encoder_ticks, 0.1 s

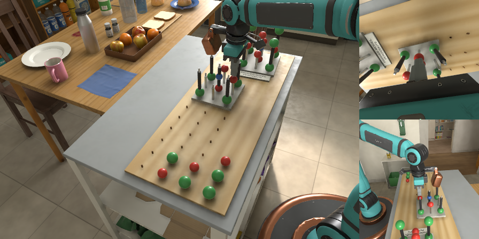R joints 31 -3 109 0 74 -30, 538 -284 127, 0 0 -100, 0 100 0, 0. Camera 288 502 689, 39 -61 -69, -88 -47 -7
2398,2012,3285,2046,2893,1701,0

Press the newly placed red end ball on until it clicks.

2397,2012,3286,2046,2892,1701,0
